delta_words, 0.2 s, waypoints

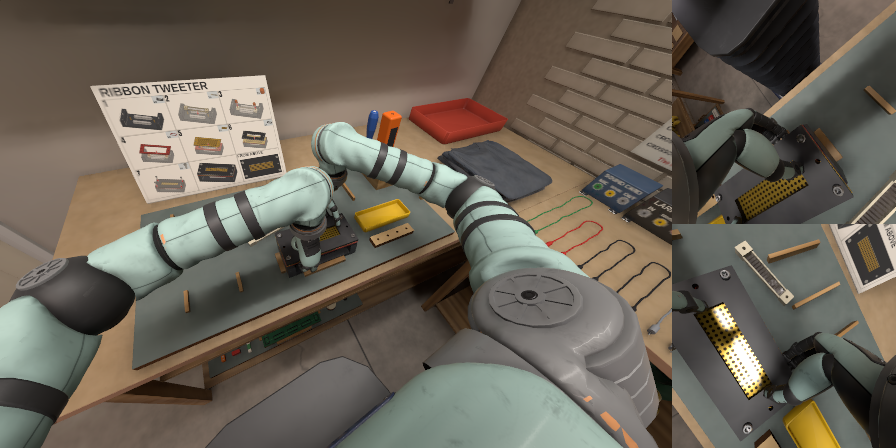R 21 436 368, 38 81 -45, -52 59 62, 29, tips 13 18 105, 18 60 106, 3 58 106. L -53 436 269, -33 81 49, -45 -59 67, 29, tips 12 -18 105, 18 -60 106, 3 -59 105. Base. Camera 513, 5 77 64, 100 -7 0

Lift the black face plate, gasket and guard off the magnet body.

R up 3 near 1 tipaway 0 close 4t500502499i499495499m500500500 L up 4 near 1 tipaway 0 close 16t501497499i500503499m500500500 B500500500
